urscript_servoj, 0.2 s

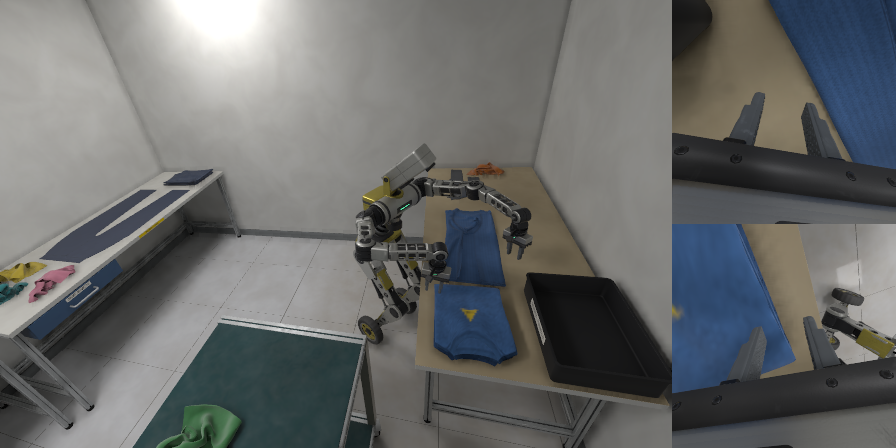R joints 104 48 -102 91 -79 93 -75, 470 -258 905, -8 -2 -100, -89 -46 8, 42. L joints 100 14 -104 42 -76 88 -77, 614 167 905, 4 0 -100, -97 22 -4, 42. Torso joints 312. Base. Camera 1024 -1122 1913, -68 50 -54, 65 75 -13
servoj([1.8187, 0.8398, -1.7720, 1.5861, -1.3706, 1.6226, -1.3164]) # right
rq_move(157) # right
servoj([1.7422, 0.2504, -1.8164, 0.7271, -1.3218, 1.5278, -1.3375]) # left
rq_move(158) # left
set_torso([0.312])
set_base([0.000, 0.000, 0.0000])

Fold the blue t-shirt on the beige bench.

servoj([1.8074, 0.8192, -1.7562, 1.6294, -1.3795, 1.6121, -1.4092]) # right
servoj([1.7372, 0.2358, -1.8110, 0.7269, -1.3246, 1.5240, -1.3922]) # left
set_base([0.000, 0.000, 0.0005])
